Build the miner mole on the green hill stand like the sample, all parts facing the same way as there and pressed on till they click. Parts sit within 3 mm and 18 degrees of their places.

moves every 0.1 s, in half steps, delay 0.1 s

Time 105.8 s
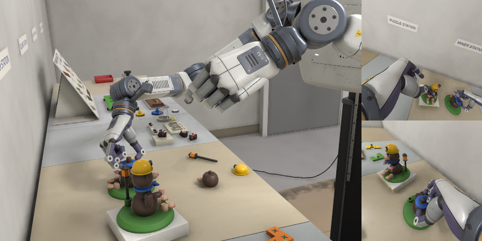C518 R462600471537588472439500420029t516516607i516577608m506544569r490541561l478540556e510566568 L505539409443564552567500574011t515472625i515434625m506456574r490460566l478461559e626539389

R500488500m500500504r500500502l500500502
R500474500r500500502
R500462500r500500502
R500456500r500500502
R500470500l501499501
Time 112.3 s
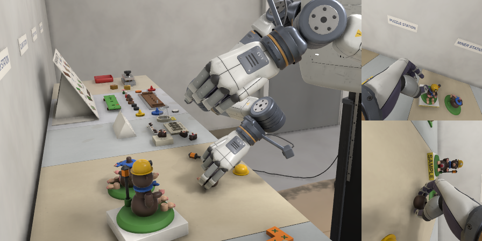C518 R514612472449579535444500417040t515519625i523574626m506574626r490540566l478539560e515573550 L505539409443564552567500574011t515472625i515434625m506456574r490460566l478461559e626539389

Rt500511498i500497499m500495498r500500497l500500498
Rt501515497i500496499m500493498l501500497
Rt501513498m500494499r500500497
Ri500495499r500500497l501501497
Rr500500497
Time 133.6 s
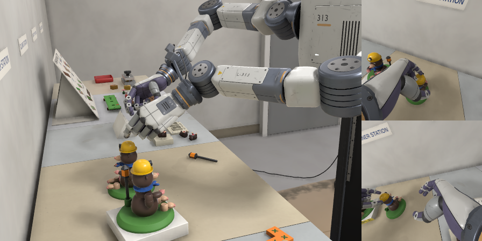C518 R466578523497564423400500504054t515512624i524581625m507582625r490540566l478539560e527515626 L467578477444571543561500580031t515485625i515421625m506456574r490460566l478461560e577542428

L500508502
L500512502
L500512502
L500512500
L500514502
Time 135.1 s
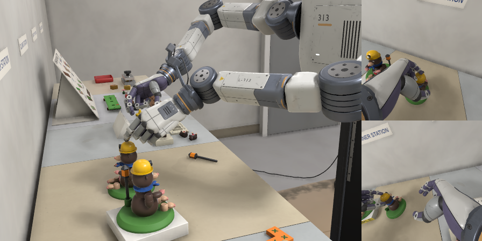C518 R466578523497564423400500504054t515512624i524581625m507582625r490540566l478539560e527515626 L467581478442570542561502580032t515485625i516420625m506456574r490460566l478461560e577545429

L492520499
L495522495i497503500
L499522496i497503500
L502520498
L504506501e499492496
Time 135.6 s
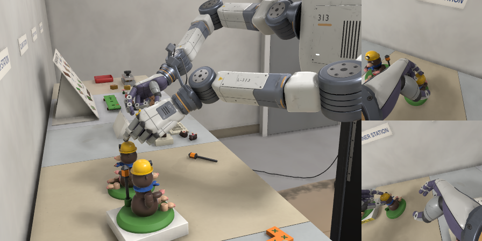C518 R466578524497564423400500504054t515512624i524581625m507582625r490540566l478539560e527515626 L466581478442570542561502579031t515485625i515422625m506456574r490460566l478461560e577545429

L502492500e497484494
L502476500e495478495
L502464500i499503499
L502468500i501500500
hold
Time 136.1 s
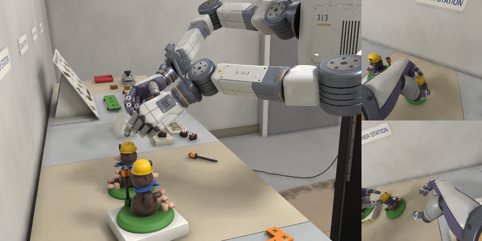C518 R466578523497564423400500504054t515512624i524581625m507582625r490540566l478539560e527515626 L467576478444571543561500579031t515485625i513423625m506456574r490460566l478461560e577542428

hold
Li501499500
hold
B499497496
B496490483
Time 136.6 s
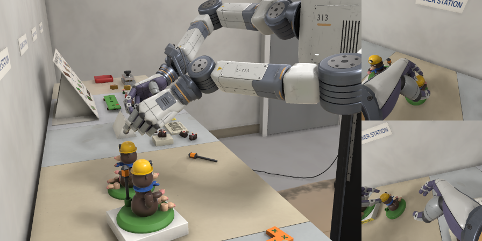C518 R466578523497564423400500504054t515512624i524581625m507582625r490540566l478539560e527515626 L467575478444571543561500579031t515485625i515422626m506456574r490460566l478461560e576541428

B492479466
B489469449
B488461438
B488457432
B490456431
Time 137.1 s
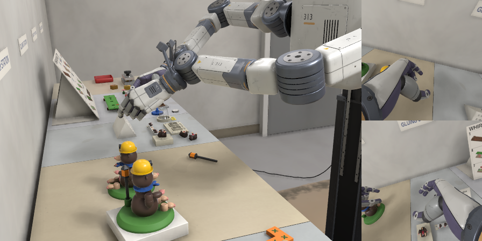C518 R463578563485564425402500520054t515512624i524581625m507582625r490540566l478539560e538515650 L457575518452571551573500569031t515485625i515422626m506456574r490460566l478461560e561541447

L502498498 B493460438
B496467448
B498478465
B499489482
hold
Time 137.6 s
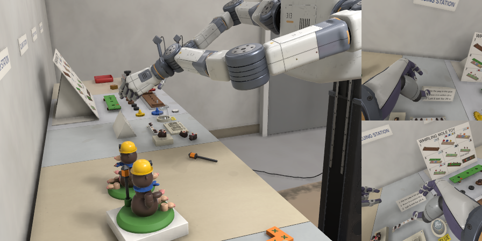C518 R465578609471564428407500537054t515512624i524581625m507582625r490540566l478539560e557515683 L451575566462571559584500555031t515485625i515422626m506456574r490460566l478461560e538541480

hold
hold
hold
hold
hold
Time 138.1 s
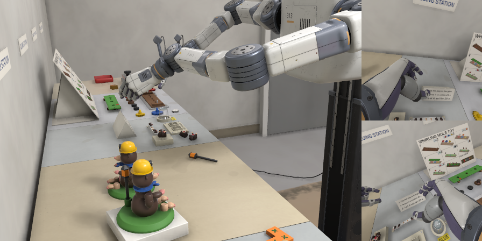C518 R466578608471564429407500537054t515512624i524581625m507582625r490540566l478539560e558515684 L451575565462571559584500554031t515485625i515422626m506456574r490460566l478461560e538541481

hold
hold
hold
hold
Li500499500
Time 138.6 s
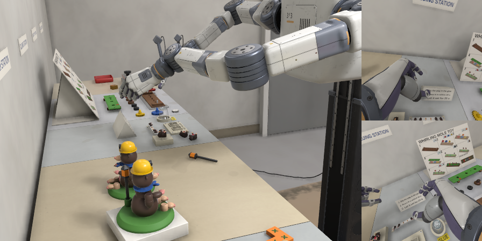C518 R466578608471564429407500537054t515512624i524581625m507582625r490540566l478539560e558515684 L451575565462571559584500554031t515485625i515422626m506456574r490460566l478461560e538541481

Lt500504501i500494501
Lt500514501i500484501
Lt500522499i500479499
Lt500522498i500480497
hold
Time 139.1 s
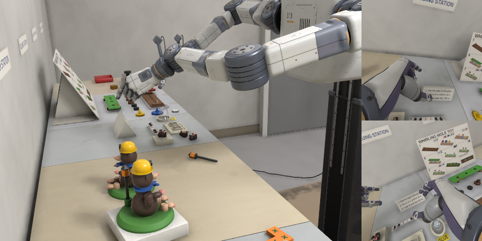C518 R466578608471564429407500537054t515512624i524581625m507582625r490540566l478539560e558515684 L451575565462571559584500554057t515502625i515403626m506456574r490460566l478461560e538541481

hold
hold
hold
L509488492493496495500t500494501i500505501
L518480485486494490500t500484501i500517498
L529482477477490485500t500485499i500517497
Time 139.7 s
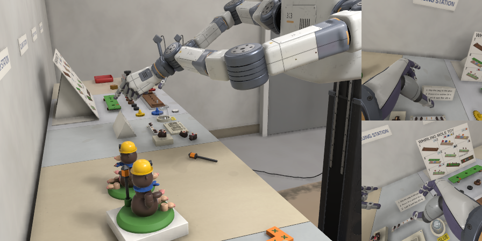C518 R466578608471564429407500537054t515512624i524581625m507582625r490540566l478539560e558515684 L452574564462573557583500556067t515509624i515398624m506456574r490460566l478461560e538540481

L536500470472486480500t500488495i500514491
L545514464470486477500t500490489i501513485
L548522458470486477500t501489484i501511487e496476499
L553528453470486475500t501489487i501510492
L554532449470484475500t501487492i501509498
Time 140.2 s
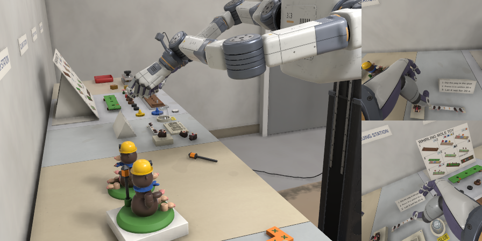C518 R466578609471564429407500537054t515512624i524581625m507582625r490540566l478539560e558515684 L463576555471589535577500564032t516487611i516424609m506456574r490460566l478461560e536534481

L558536448471484472500t501490498i501511500
L558540446471484472500t502489499i501505500
L558542446473484472500t501495500i500501500e500498498
L558542446473484472500t500500499i501504498m500500499r500500499l501500499e500502500
L558542446475484470500t500502500i500502500m500501500r500500501l501500500
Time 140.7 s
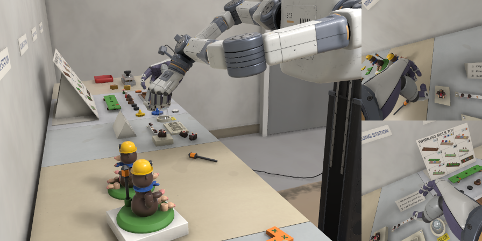C518 R466578608471564429407500537054t515512624i524581625m507582625r490540566l478539560e558515684 L477585541489599510567500574013t517472607i517433608m506456574r490460566l478461560e536533480

L558544448474486468500t500499500i500502500
L556544448474486468500t501497500m500500501r500500501
L552542449477484469500t500495498i501505498m500500499r500500499l500500499
L549540452479484469500t500498500i500501500m500499500r500500499l500499500
L547542454478484467500i500499500l500500501e501514508
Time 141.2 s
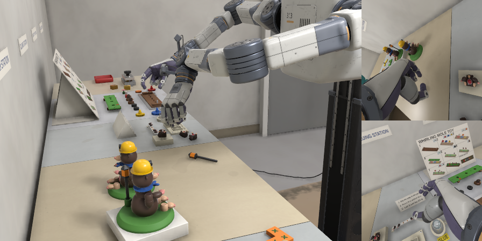C518 R466578608471564429407500537054t515512624i524581625m507582625r490540566l478539560e558515684 L492596528514598490557500582008t518470606i518437607m506457573r490460566l479461559e537537480

L544540458478486467500m500500501l500500501e496498515
L537538466480486467500r500500501e493486521
L530536473483488472500e494486523
L523534480486490478500e496498525
L515522490492494487500e499504516
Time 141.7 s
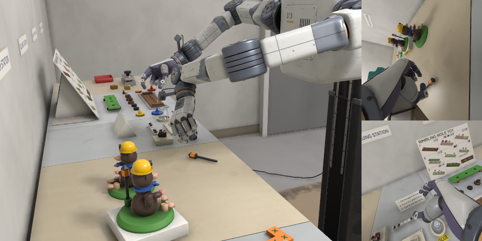C518 R466578609471564429407500537054t515512624i524581625m507582625r490540566l478539560e558515684 L502605518540589478547500588009t517470606i518435607m506457574r490460566l479461560e536537483

L507510495e499504508
Le500500500
hold
hold
L508512497
L515524492
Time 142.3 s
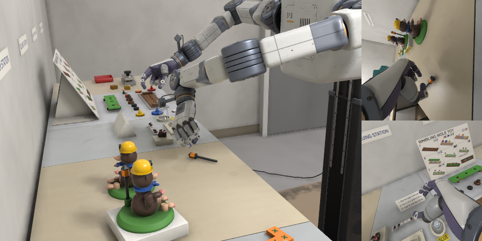C518 R466578608471564429407500537054t515512624i524581625m507582625r490540566l478539560e558515684 L504607517545586477546500589010t517470606i518435607m506457574r490460566l479461560e536537485

L520536489502500500500e510532484
L518536489
L517534493
L513528494e509524492
L510522496e509526494
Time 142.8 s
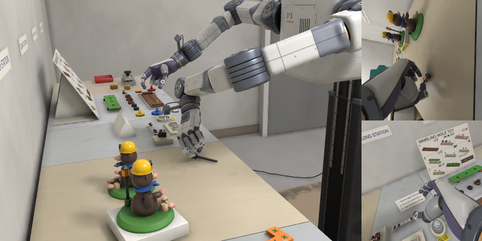C518 R466578608471564429407500537054t515512624i524581625m507582625r490540566l478539560e558515684 L508614515545587478546500589010t517470606i518435607m506457574r490460566l479461560e538543482

L505516495e509522494
hold
Li500500501
L502504500
Lt500495500i500504501
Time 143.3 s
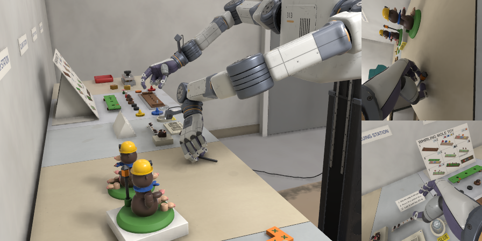C518 R466578609471564429407500537054t515512624i524581625m507582625r490540566l478539560e558515684 L509617514544587477546500589009t517470606i518436607m506457574r490460566l479461560e540547481

hold
Li500504501
Li500504501
Li500504501
Lt500499500i500504500
Lt500498500i500505500
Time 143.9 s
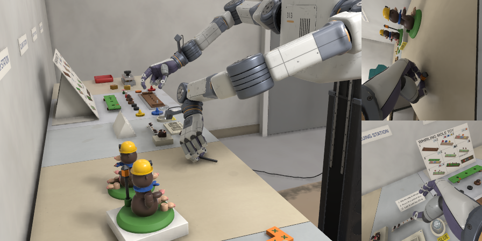C518 R466578608471564429407500537054t515512624i524581625m507582625r490540566l478539560e558515684 L509617514544587477545500589001t517465606i518441607m507457574r490460566l479461560e540547481

Lt500497500
Li500504501
Lt501502500i500500501
Lt501499499i500502499m500500499r500500498l500500498
Lt501498498m500500497r500500497l501500497
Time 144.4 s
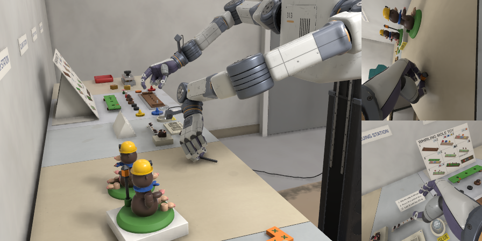C518 R466578608471564429407500537054t515512624i524581625m507582625r490540566l478539560e558515684 L509617514544587477545500589000t517464606i519444607m507457574r490460566l479461560e540547481

Lt501497498i501503499
L500504502m500500497r500500497l501499497
L500502502t500498499m500500497r500500497
L500492502m500500497l500500498e496488499
L500480502m500500497r500500497l500500498e491476497
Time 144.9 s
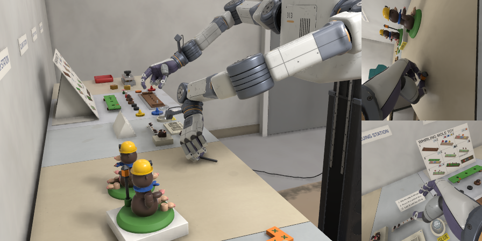C518 R466578608471564429407500537054t515512624i524581625m507582625r490540566l478539560e558515684 L509617514544587477545500589000t518463605i519445607m507457570r490460562l479460556e540547481

L498468502m500500497l500500498e489464496
L500466500t500499500r500499498e489466498
L500464500r500498500l500499500e491466495
L500466500m500500501e493468495
L498478500l500500501e494476499
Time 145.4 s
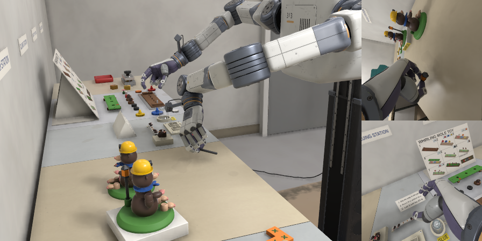C518 R466578609471564429407500537054t515512624i524581625m507582625r490540566l478539560e558515684 L509610514544587477546500589000t517464606i519445607m507456566r490459559l479460554e538540480

L500490500
hold
hold
hold
L492488487506498509500e500480478
L486478474511498520500e504466453
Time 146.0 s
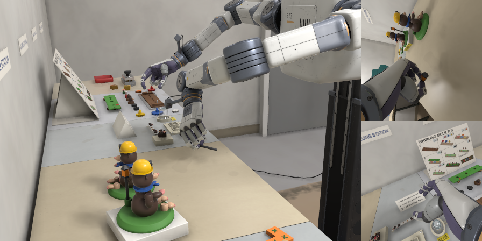C518 R466578608471564429407500537054t515512624i524581625m507582625r490540566l478539560e558515684 L509607514545587477546500589000t517464606i519445607m507456567r490458560l478460555e537537480

L477472459515498530500
L474476452518498536500
L468478442520496537500
L464480439521496539500
L461482435521496539500
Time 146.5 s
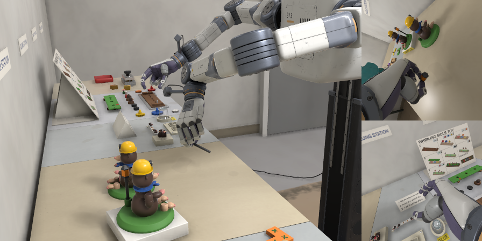C518 R466578608471564429407500537054t515512624i524581625m507582625r490540566l478539560e558515684 L503602505523597490544499590000t517464606i519445607m507456567r490458560l478460555e540530464

L461482433519498540500
L460482431518498538500
L459484432518496538500e551488427
L456486430519496540500e554490431
L456486430519496540500
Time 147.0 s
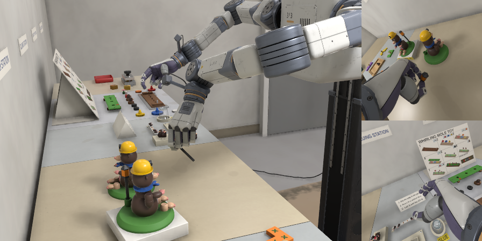C518 R466578608471564429407500537054t515512624i524581625m507582625r490540566l478539560e558515684 L492598490491599506542498591000t517464606i519445607m507456567r490458560l478460555e552527444

L458488430519498540500
L459486432519496540500
L459490436519496540500
L458490440519496540500
L461494446519496540500t501497499i500502499e546522470
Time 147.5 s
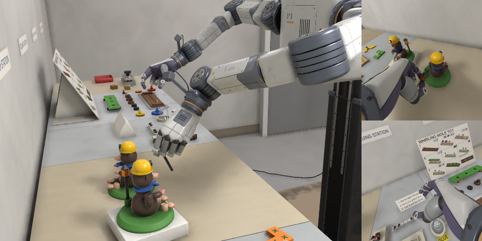C518 R466578608471564429407500537054t515512624i524581625m507582625r490540566l478539560e558515684 L482595476462590519540498592000t517464606i519445607m507456567r490458560l478460555e565528430

L463496449517496540500l500500499e539522477
L465500459517496540500i500503499m500499499r499500499e536536484
L467504471516496538500t500497499m500499498r499500498l500499498e535560492
L469510487515496532500e529570501
L473514498510498527500t500496499m500500498e516566512
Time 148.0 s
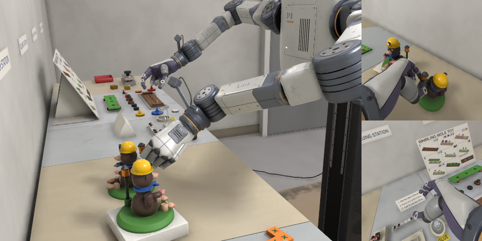C518 R466578608471564429407500537054t515512624i524581625m507582625r490540566l478539560e558515684 L470593464433567530538497592000t518464606i519445607m507456567r490458559l478460553e575536425

L485510505507498515500t501497499e508542511
Lt500498499i500502499m500500501l501500501e503518506
L500500500500500502500r500500501
Lm500500502r500500502l501501502
L500502500t501498499
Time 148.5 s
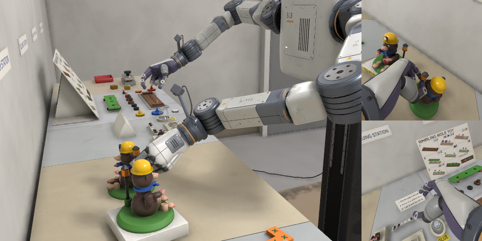C518 R466578609471564429407500537054t515512624i524581625m507582625r490540566l478539560e558515684 L466594463425557532537496593000t517464606i519445608m507456566r490458558l478459553e577545427

hold
L500500500498500502500
L500502500497500507500
L500506498497498507500e507524505
L500510498499498504500
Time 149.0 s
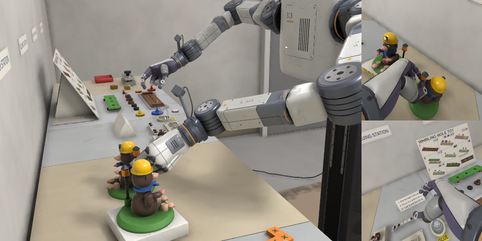C518 R466578609471564429407500537054t515512624i524581625m507582625r490540566l478539560e558515684 L466594463424556532538498593000t518464606i519445607m507456567r490458560l479460555e578546427

L500512498e507526507
L500516500e507524507
L500518500e508526509
L500516500e505520507
L500514502e505520507
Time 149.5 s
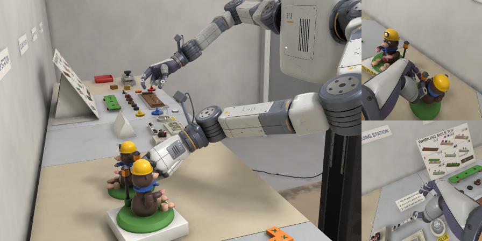C518 R466578609471564429407500537054t515512624i524581625m507582625r490540566l478539560e558515684 L466598463422555531537499593000t518464606i519445607m507456567r490458560l479460555e579552428

L500512502e507520507
L500510500e505516505
Le503508504
hold
hold
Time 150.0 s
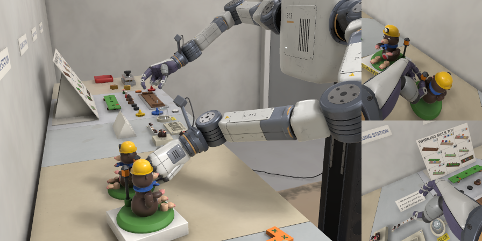C518 R466578608471564429407500537054t515512624i524581625m507582625r490540566l478539560e558515684 L466600463422555531537499593000t518464606i519445607m507456567r490458560l479460555e581556430

hold
Lt499498499m500500501
Lt500499500i500501500
Lt500501500i500499500m500500499
Lt501504500i500497500m500500499
Lt500506500i499495500
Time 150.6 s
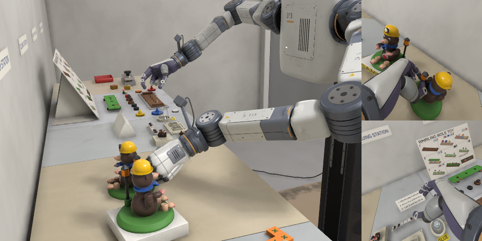C518 R466578609471564429407500537054t515512624i524581625m507582625r490540566l478539560e558515684 L466600463422555531537499593000t518464607i519445608m507456567r490458560l479460555e581556430

Lt500508500i499491500m500501503r500500502l500500502
Lt500504500m500501505r500502503l500501503
Lm499500506r500501504
Lt500499500m499500505r500501503l501501503
hold
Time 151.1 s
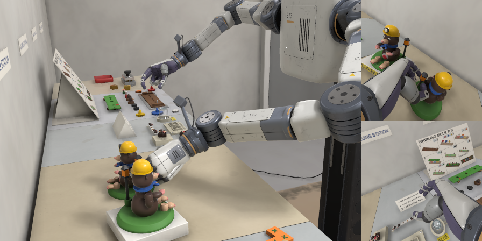C518 R466578608471564429407500537054t515512624i524581625m507582625r490540566l478539560e558515684 L466600463422555531537499593010t518471606i518436608m507457571r490460563l478461557e581556430

Lr500500502
hold
hold
hold
hold
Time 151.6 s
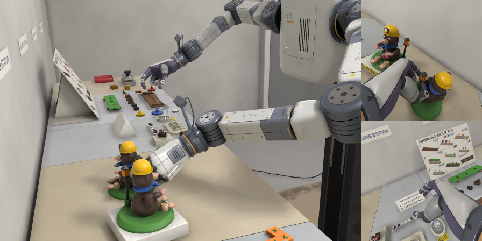C518 R466578608471564429407500537054t515512624i524581625m507582625r490540566l478539560e558515684 L466600463422555531537499593010t518471606i518435608m506457574r490460566l479461559e581556430

L502500500e506508501
Le507510503
hold
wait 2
Lt499495500i500505500
hold
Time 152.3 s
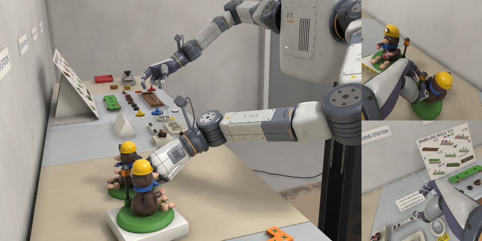C518 R466578608471564429407500537054t515512624i524581625m507582625r490540566l478539560e558515684 L466600463422555531537499593010t518471606i518435608m506457574r490460566l479461559e582557430

Lt500496500
Li500505500
Li500505500
Lt500499500i501505500
Lt500498500i501506500
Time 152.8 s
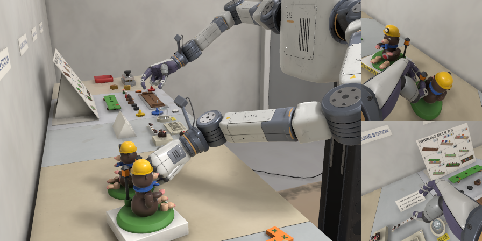C518 R466578608471564429407500537054t515512624i524581625m507582625r490540566l478539560e558515684 L466600463422555531537499593001t518466606i518441608m506457574r490460566l479461559e582557430

Lt500497500i501505500
Lt500497500i501505499
Lt500500499i500502498
Lt500497497i500503497m500500497r500500497l500499498
Ll501500497
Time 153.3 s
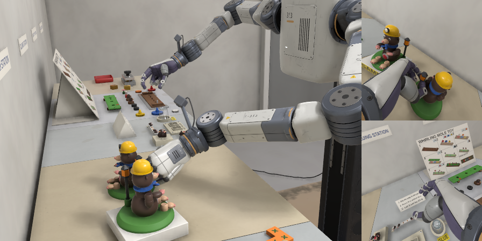C518 R466578608471564429407500537054t515512624i524581625m507582625r490540566l478539560e558515684 L466600463422555531537499593000t518464607i519446609m506457574r490460566l479461559e582557430

Lt501496498i501504498m500500497r500500497
Lm500500497r500500497l501500498
Lm500500497l500500498
Lm500500497r500500497l500500498
Lm500500497r500499497l500499498
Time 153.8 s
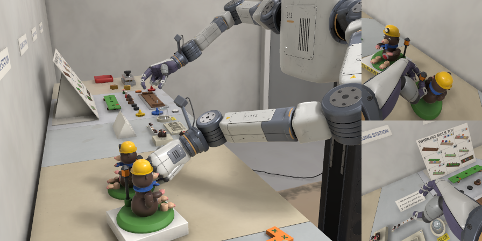C518 R466578608471564429407500537054t515512624i524581625m507582625r490540566l478539560e558515684 L466600463422555531537499593000t518464605i519447608m506457570r490460562l479461556e582557430

hold
Lm500499498r500499498l500499498
hold
L498500500
L494500503m500500499r500499499l500499499e499508504
Le499510506
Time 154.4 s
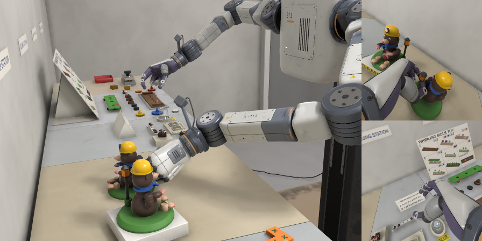C518 R466578608471564429407500537054t515512624i524581625m507582625r490540566l478539560e558515684 L466600463422555531537499593000t518464605i519447608m506456565r490459558l478460552e582557430

hold
Lt500498499i500502499
Lt499500500i500501500m500500501r500501500l500501500
Lt500502500i500498500
Lt500504501i500496500
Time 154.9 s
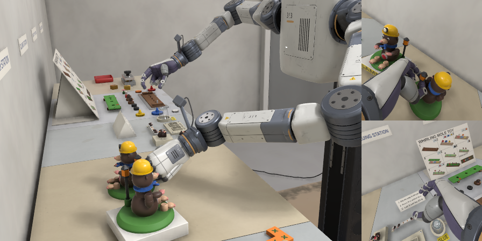C518 R466578608471564429407500537054t515512624i524581625m507582625r490540566l478539560e558515684 L466600463422555531537499593000t517464606i519447608m506456565r490458557l478459552e582558431

Lt500508501i499489499m500500502r500500502l500500502
Lt500508502m500501505r500500502
Lt500502500m500500506r500500504l501501505
Li499498500m500500506r500501504l501501503
hold
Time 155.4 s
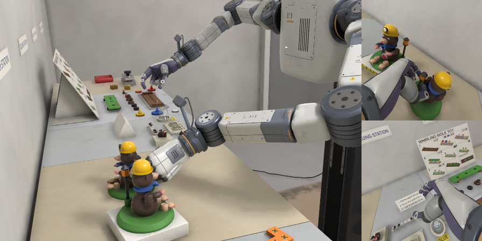C518 R466578608471564429407500537054t515512624i524581625m507582625r490540566l478539560e558515684 L466600463422555531537499593012t517473607i518436607m506457570r490459560l478460554e582558431

Lr500500502l500500502
Lm500500501r500500502
Lm500500501r500500502
Lr500500502l500500502
Lr500500502
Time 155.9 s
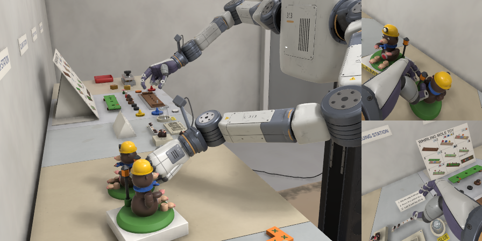C518 R466578608471564429407500537054t515512624i524581625m507582625r490540566l478539560e558515684 L466600463422555531537499593010t517470606i518435607m506457574r490460564l478461558e582558431

Ll501500501
hold
hold
hold
L510498496
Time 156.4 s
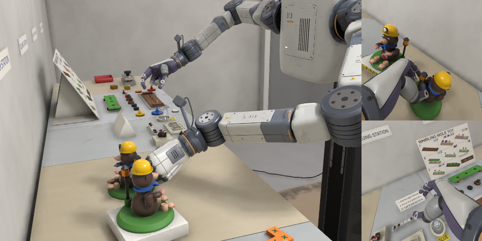C518 R466578608471564429407500537054t515512624i524581625m507582625r490540566l478539560e558515684 L466600463422555531537499593010t517470606i518435607m506457574r490460566l479461559e582558431

L519496493
L532492487
L540490483
L547484480498500498500
L549478480497500496500
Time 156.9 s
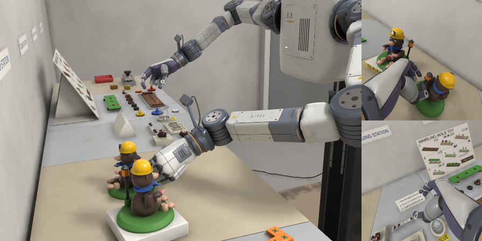C518 R466578608471564429407500537054t515512624i524581625m507582625r490540566l478539560e558515684 L471599461422555531537499593010t517470606i518435607m506457574r490460566l479461559e586557428

L545462480497500492500
L536446486496500490500e523456470
L525440490494500487500
L517446493494502487500
L510468496496502488500
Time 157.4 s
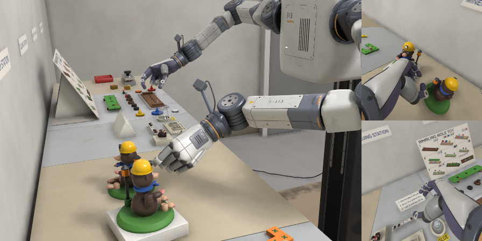C518 R466578608471564429407500537054t515512624i524581625m507582625r490540566l478539560e558515684 L481589457426560529536500593010t517470606i518435607m506457574r490460566l479461559e593549421

hold
hold
hold
hold
hold
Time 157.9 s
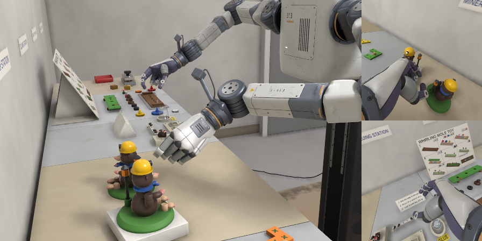C518 R466578608471564429407500537054t515512624i524581625m507582625r490540566l478539560e558515684 L482585457429565528537500593009t517470606i518435607m506457574r490460566l479461559e594546420

hold
hold
hold
hold
hold
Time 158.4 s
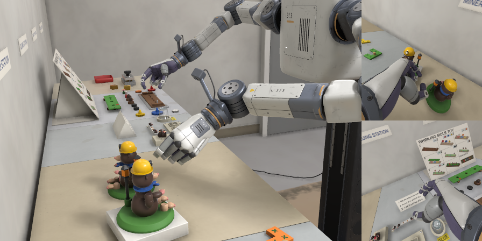C518 R466578608471564429407500537054t515512624i524581625m507582625r490540566l478539560e558515684 L482585457429565529537500593009t517470606i518435607m506457574r490460566l479461559e594546420

done
